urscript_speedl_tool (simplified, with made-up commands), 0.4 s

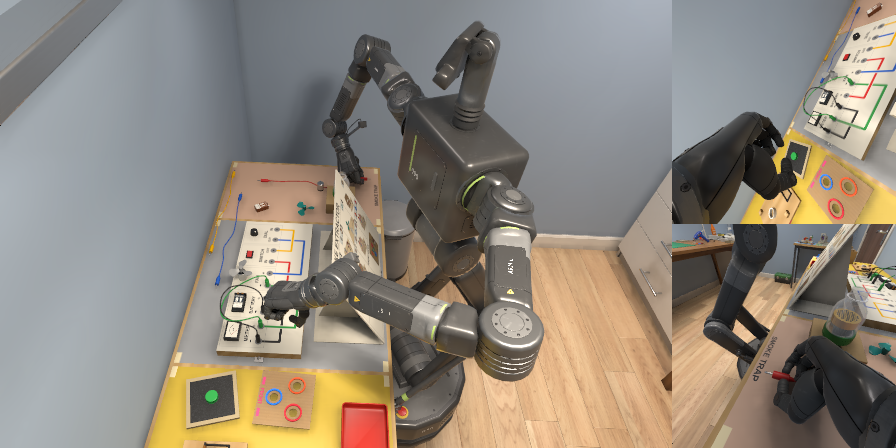R 138 1096 1330, 53 85 -4, -5 -1 -100, 1, tips 17 35 106, 19 57 108, 7 44 64, -10 41 57, -22 41 52. L -83 867 573, -15 98 -14, 86 6 -50, 9, tips 18 -30 106, 18 -64 108, 6 -44 74, -10 -40 66, -21 -39 59. Base. Camera 1118, 2 70 71, 100 -4 0

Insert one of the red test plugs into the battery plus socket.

right: speedl(in_tool([-0.026, -0.035, -0.207, -0.11, -0.04, 0.01]), a=5)
right: rq_move(255)
right: set_thumb([0.002, 0.001, -0.002])
right: set_index([0.001, -0.002, 0.000])
right: set_middle([0.000, 0.003, -0.002])
right: set_ring([-0.002, 0.002, -0.001])
right: set_little([0.000, 0.000, 0.000])
left: speedl(in_tool([0.001, 0.001, -0.001, 0.00, 0.00, 0.00]), a=5)
left: rq_move(230)
left: set_thumb([0.000, 0.000, 0.000])
left: set_index([0.000, 0.000, 0.000])
left: set_middle([0.000, 0.000, 0.000])
left: set_ring([0.000, 0.000, 0.000])
left: set_little([0.000, 0.000, 0.000])
set_base([0.000, 0.000, 0.000])
